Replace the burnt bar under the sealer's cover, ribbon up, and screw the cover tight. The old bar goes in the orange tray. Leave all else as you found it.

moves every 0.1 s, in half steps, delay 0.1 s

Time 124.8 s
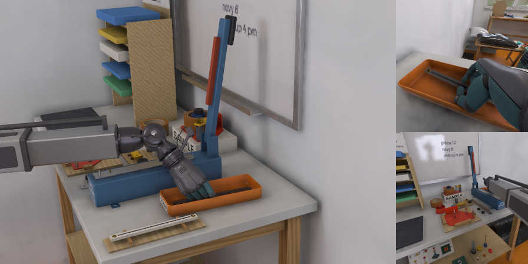C521 R501662556554582518533500406000t518534605i519561605m507532570r492529564l483531556e438624569

Rt500498499r501500500l501500500
Rt500494501i499506501m500500501l501500501
Rt500492501i499508501m500501508r499501505l500500506
Rt500492501m499501511r499501506l500500509
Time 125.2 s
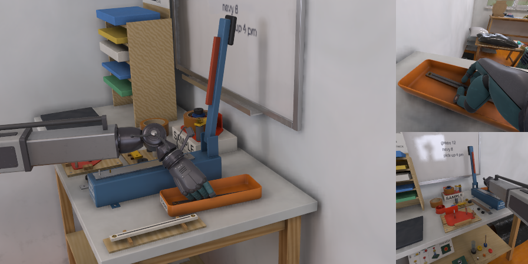C521 R501661556554582519533500406000t518532604i519563605m507532570r493529565l483531557e438624569

Rt499492500i498506500m499502511l499501510
R500498502i498506501m499503509r500501503l500501505
R500490502502500500500t499492500r500501503l500502504
R500474502t500494501i499503501m500502504r499501506l500501505
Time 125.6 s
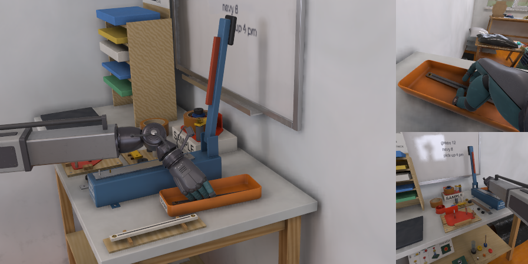C521 R501661556554582518533499406008t517529603i518568605m506535584r492530572l482532566e438623569

R500456502t500497501i500499500
R500446502t500504499i501494498m500500499r500500501l501500502
R500442502t500507498i501492497m500498496r500499496l502499496
R500456502t500501500i500499500m500501501r500500501l501500501
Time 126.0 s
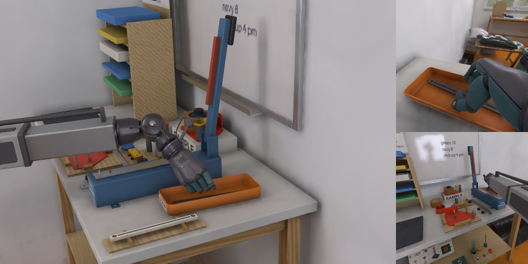C521 R501650556554582519533500406008t517528603i518565604m506535584r492531576l482532569e438614569

Rt500500501r500500502
Rt500500501m500501503l500501502
Rl500501501
Rm500500501
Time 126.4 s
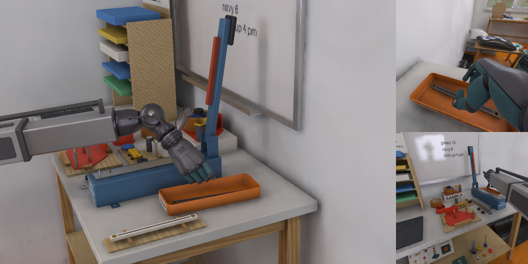C521 R501647556554582519533500406008t517529604i518567605m506536587r492531579l482532570e438611569

Rt501499501i500501502l500500501
Rt501494507i499509509m499505508
Rt502484515i500522514m498520526
Rt498471517i502532511m498548535
Rt495469511i506527505m500554527
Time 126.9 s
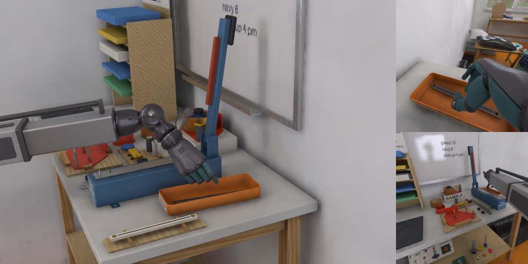C521 R501647556554582519533500406044t519513618i517588619m504556613r492531579l482532570e438611569

Rt497478504i505512501m502542511
Rt499489500i504502500m502521501
Ri502502500m501514499
hold
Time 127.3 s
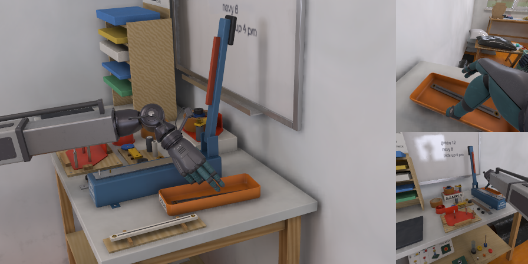C521 R501647556554582519533500406093t515491622i523601620m506599624r492531579l482532570e438611569

R493498491499500504500t500502499i501499500m500497499
R479498474495498511500t500506500i500494502m500490500
R462496456492498517500t500509500i500492503m500489500
R449496442491496523500t500511500i500492502m500491500
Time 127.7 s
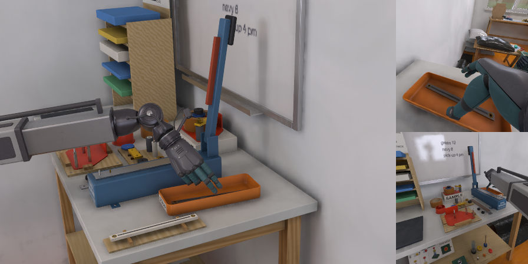C521 R497647551548586517534500406085t515496622i524598621m506594623r492531579l482532570e436609565

R439498433489496528500t500511500i500492502m500491500
R437500427488496532500t500511500i500492502m500489500
R437498427488496532500t500510500i500490501m500489500
R437496429488496532500t500508500i500489501m500489500
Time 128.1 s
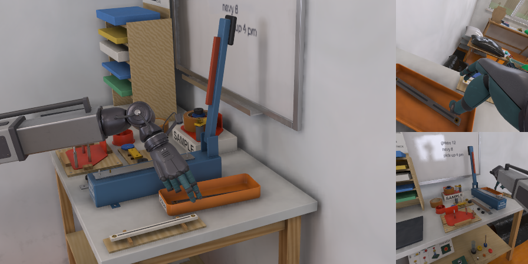C521 R481647533526596510537500407057t516511622i524585623m506580623r492531579l482532570e431605554

R439498429488496530500t499506500i500490500m500489500
R442500435488496530500t499506500i500492500m500494500
R448500440489498528500t500506500i500494500m500495500
R456500451491498523500t500507500i500494500
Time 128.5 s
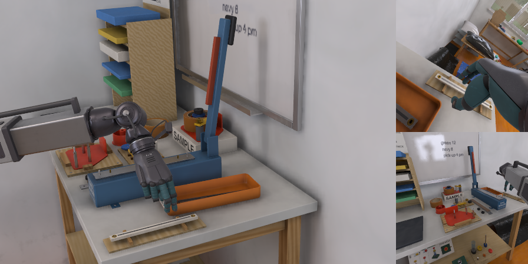C521 R469647521508600504540500408042t515518622i524576623m506572623r492531579l482532570e427602544

R469508463492498515500t500507500i500494500
R484520482495498509500t500500499i500494499m500497499r500500499
R495522495t500499500i500498500m500500499
R500512500t500502500
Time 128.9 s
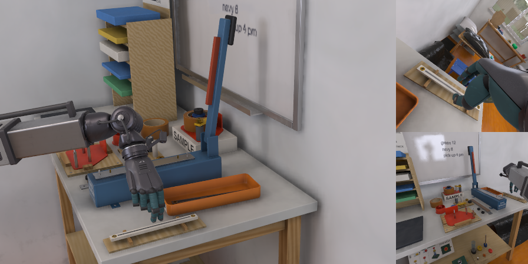C521 R465650515500600500541500409033t515521622i524569623m506569623r492531578l482532570e426605541

Rt500505500i500499500m500499500
Rt501510498i499496499m500496499r500499497l501500498
Rt500502500i500501500m500500501r500500499l501500500
R500508504i500502500l500500501
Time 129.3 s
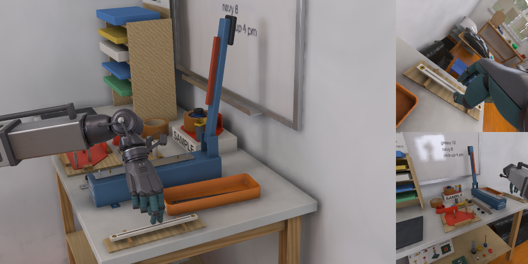C521 R465651515500600500541500409024t516528621i523567623m506567622r492531577l482532569e426605541

R500524504m500503501r500501501
R502534502
R502532502t500499500
R500522502
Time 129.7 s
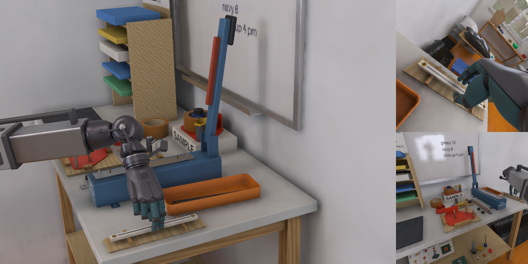C521 R465657515500600500541500409030t515525622i523570623m506570623r492532578l482532571e426610541

R500512502
hold
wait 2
Rt500504500i500497500m500496500
Rt500505500i500495500m500494500
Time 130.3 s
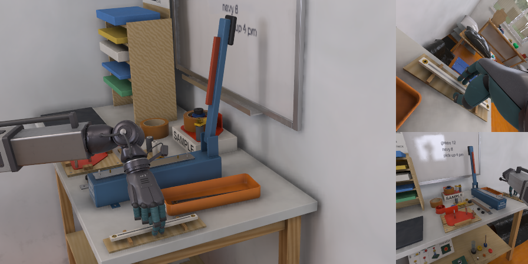C521 R465658515500600500541500409030t515525622i523570623m506570623r492532578l482532571e426611541

Rt500505500i500495500m500494500
Rt500504500i500495500m500494500
Rt500504500i500495500m500494500
Rt500504500i500495499m500494500
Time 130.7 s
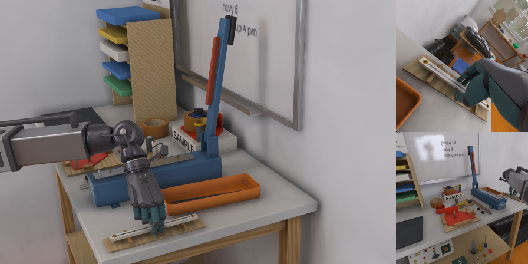C521 R465658515500600500541500409017t515531622i524564623m506563623r492532578l482532571e426611541

Rt500504500i500495499m500494499
Rt500499500m500500499
Rt500504498i500501500m500497498
Rt501509497i499500500m500495498r500499497l501500498
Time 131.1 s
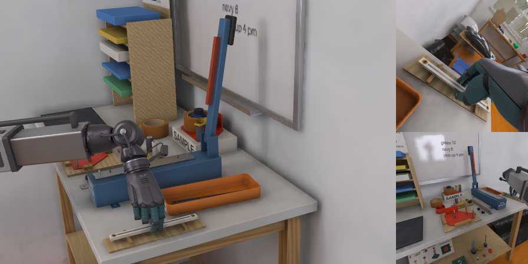C521 R465658515500600500541500409014t515531622i524560622m506560623r492532578l482532571e426611541

Rt501514495i499498499m500493497r500499496l502499496
Ri499496499r500499496
Ri500495499m499492497r500499496l502499496
Rt500511496r500499496l502499496
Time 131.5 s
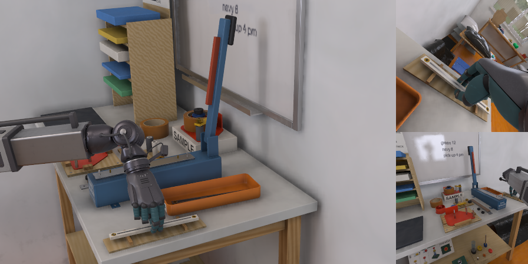C521 R465658515500600500541500409012t516534621i523561622m506560623r492531574l483531566e426611541

Rr500499496l501499496
Ri499495499r500499496l501499496
Rm500493497r500499496l501500497
R500486502t500510497i499496499r500499496l501500497
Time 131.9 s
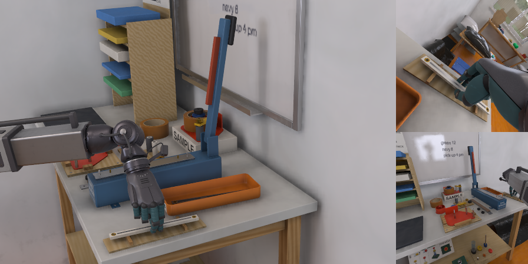C521 R465658515500600500541500409012t516533621i524561623m506559623r492529571l484530562e426611541

R500462502t500509497m500494498r500499496
R500438504i500497499r500499496l500501498
R501416506t500509497r500500496
R497414525t500508498l500501499
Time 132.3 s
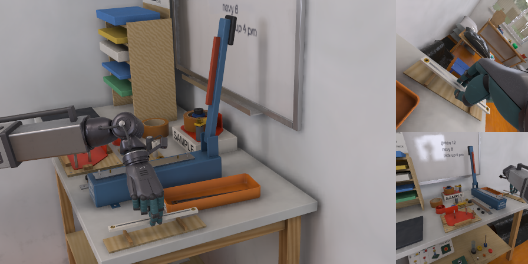C521 R465649515500600500541500409012t516533622i524560622m506559623r492528567l484530558e426601541

R491430556m500495498r499500497
R486456582i499498500r499500497
R484480597
R484496601r500501498
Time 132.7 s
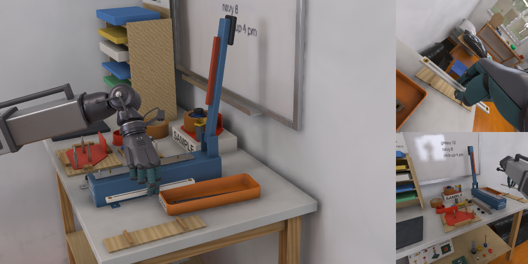C521 R463636528500600500541500409012t515533622i523560622m506559623r492528565l483531557e424592554

R483502605
R483502605
R482500603
R484500601
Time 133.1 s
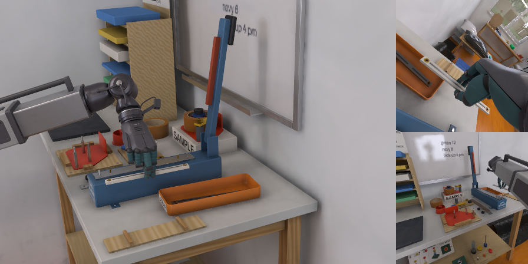C521 R459636550500600500541500409012t516533622i523561622m506559623r492529564l483531557e420593573

R484500597
R485500589
R489500576
R493504557
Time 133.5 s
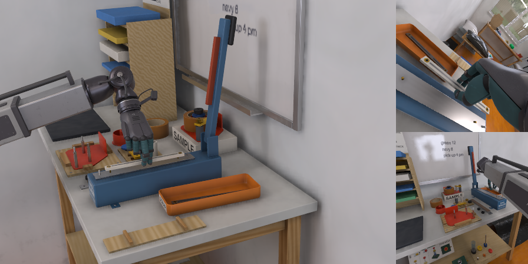C521 R455636571500600500541500409012t516533622i523561622m506559623r492529564l483531557e417593588

R494512535
R496514519
R499508508
hold
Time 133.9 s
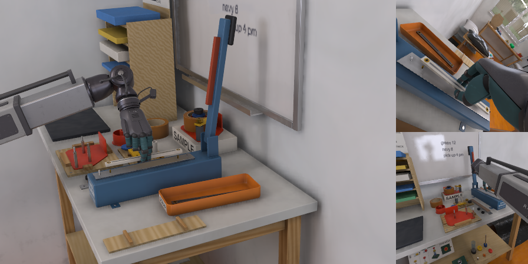C521 R454638576500600500541500409012t516533622i523561622m506559623r492529564l483531557e417594592

hold
R502506498500492502500
R503510496498486502500
R502508498
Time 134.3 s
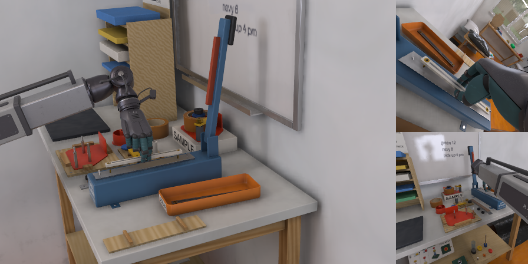C521 R454639576499600500545500411012t516533622i523561622m506559623r492529564l483531557e416595591

hold
hold
hold
R502502500
R502506500
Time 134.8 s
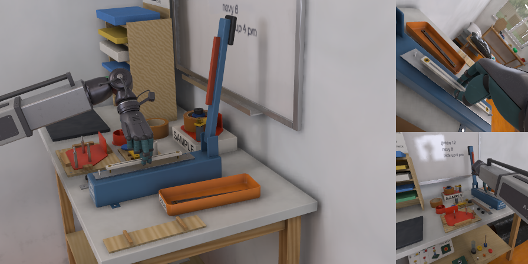C521 R454640575499600499546500411012t516533622i523561622m506559623r492529564l483531557e416596591

R500510500
R500512502
R500510502
hold
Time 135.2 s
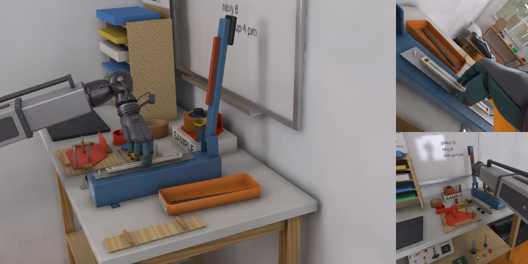C521 R454642575499600499546500411012t515533622i523561622m506559623r492529564l483531557e416597591

R502500502
hold
R500500500
hold
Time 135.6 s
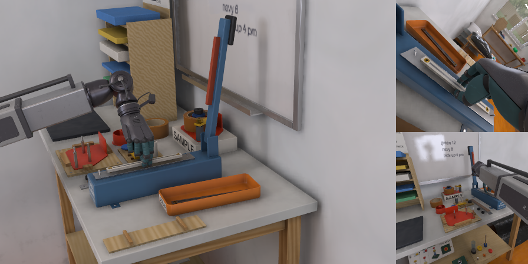C521 R454641575499600499546500411012t515533622i523561622m506559623r492529564l483531557e416597591

Rt499508497
hold
Rt499504499i500499500m500498499r500500499
Rt501500500i500501500m500501500r500500499l500500499
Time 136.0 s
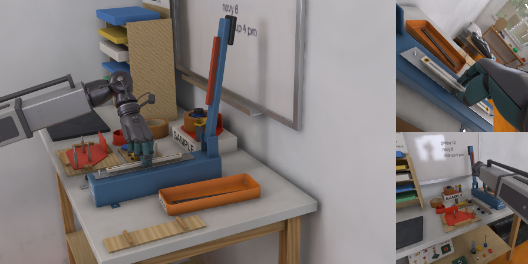C521 R454642575499600499546500411013t515532622i523561623m506560623r492529564l483531557e416597591

Rt500499500r499500500l499500500
Ri500501500r499500500l500500501
Rt500499500i500501500m500501500r500500501l501500501
Rt500499500i500502500r501500500l501500500
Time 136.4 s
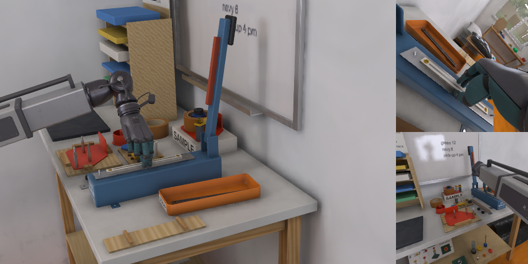C521 R454641575499600499546500411015t515531622i523562623m506561624r492529565l482531557e416597591

Rt500495500i500505500m500505500l501500501
Rt500492500i500508500m500510500r499501504l500500502
Rt500494500i500506500m500508499r499501506l500501509
Rt500497500l500500506
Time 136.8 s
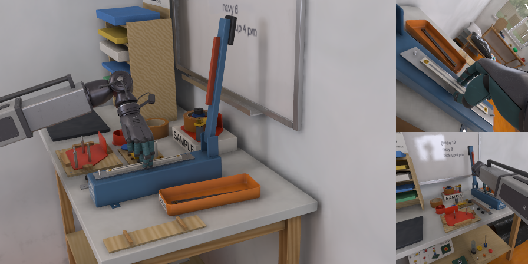C521 R454641575499600499546500411030t515525622i523569623m507569623r492530568l483531560e416597591

Rt500501500l500501509
Rt500501500i501500500r500501503
R502496502r500501503l500501506
R500488502r500501503
